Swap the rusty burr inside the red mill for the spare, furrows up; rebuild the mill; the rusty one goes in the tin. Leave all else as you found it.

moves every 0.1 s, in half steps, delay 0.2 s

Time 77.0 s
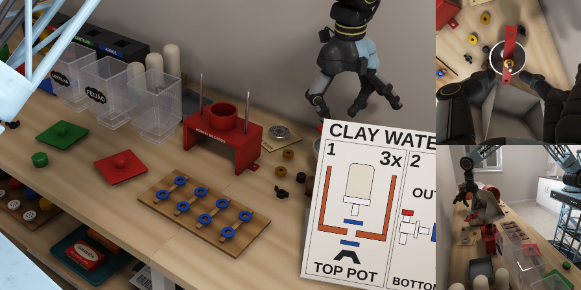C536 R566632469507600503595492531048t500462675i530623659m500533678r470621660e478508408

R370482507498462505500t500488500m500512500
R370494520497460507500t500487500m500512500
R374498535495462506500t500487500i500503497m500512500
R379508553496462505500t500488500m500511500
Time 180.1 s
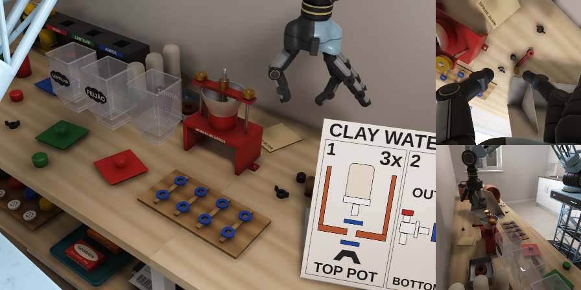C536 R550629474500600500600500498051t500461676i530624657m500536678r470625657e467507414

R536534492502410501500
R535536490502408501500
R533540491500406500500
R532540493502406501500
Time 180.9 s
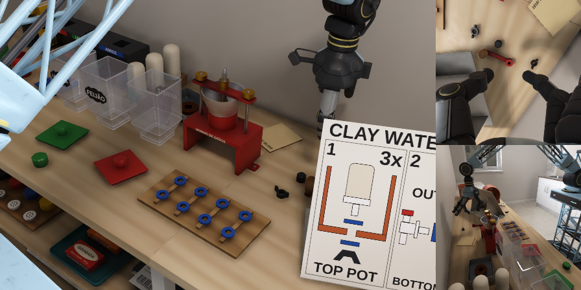C536 R565644471499600500526500597051t500461676i530624657m500536678r470625657e490516405

R518552495502406501500
R515558496502410501500e543538487
R512560497500426500500
R507558499500452500500
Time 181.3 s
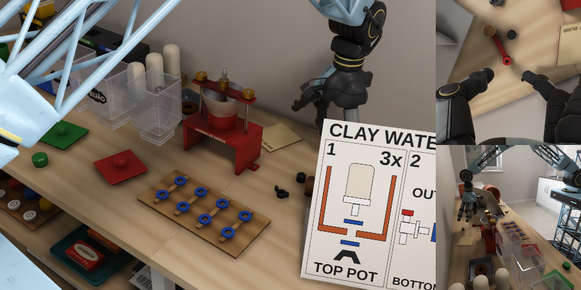C536 R570655470500600500452500587051t500461676i530624657m500536678r470625657e502525400

R503544499500478500500
R503522499501492498500
hold
hold
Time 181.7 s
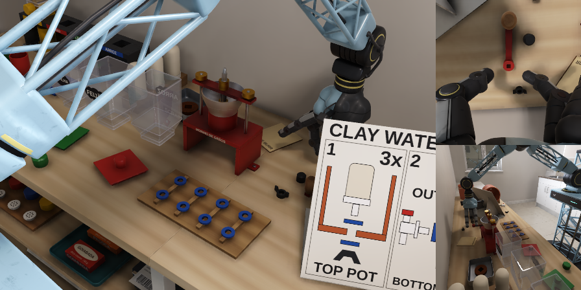C536 R571666469500600499427500569051t500461676i530624657m500536678r470625657e506531401

hold
R498520499502498501500t500503500m500496500
R496538498502494501500t500505500m500494500
R496548498
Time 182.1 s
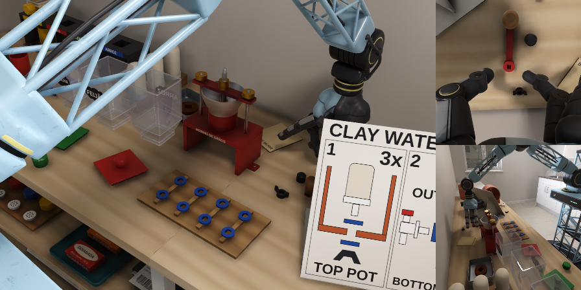C536 R571666470500600500427500568051t500461676i530624657m500536678r470625657e507531400

R496542498500496500500t500505500m500494500
R498526499t500505500m500494500
R500510500t500505500m500494500
Rt500505500m500494500
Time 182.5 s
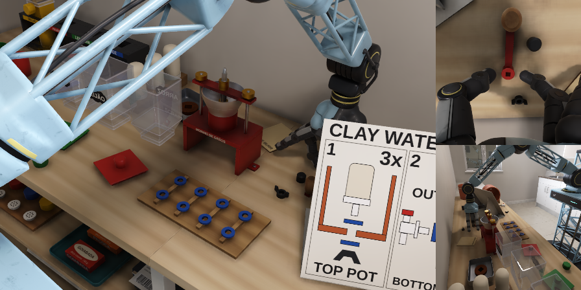C536 R570675469500600500425500566040t500467676i530624657m500530678r470625657e509536402

Rt500505500m500494500
Rt500505500m500494500
Rt500505500m500494500
Rt500505500m500494500
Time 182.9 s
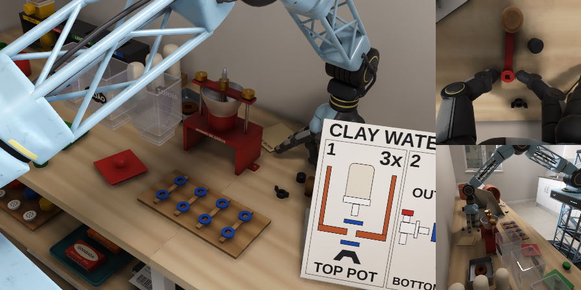C536 R571675469500600500425500566029t500471676i530624657m500523678r470625657e509536402

Rt500504499m500492497
Rt500515494i500495504m500477489r500494505
Rt500524489i500493506m500463480r500493506
Rt500527487i500493506m500460477r500493506
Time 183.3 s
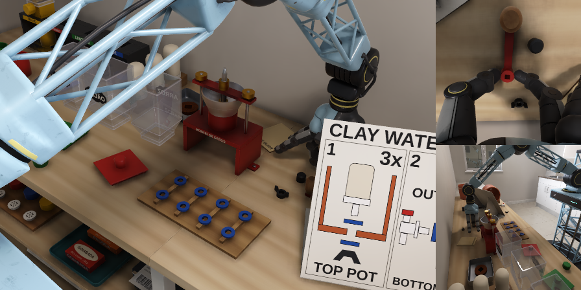C536 R571675469500600500425500566022t500474676i530624657m500520679r470625657e509536402

Rt500527488i500492506m500459477r500492506
R500496500i500492506r500492506
R500478500i500492506r500492506
R497456501i500492505r500492505
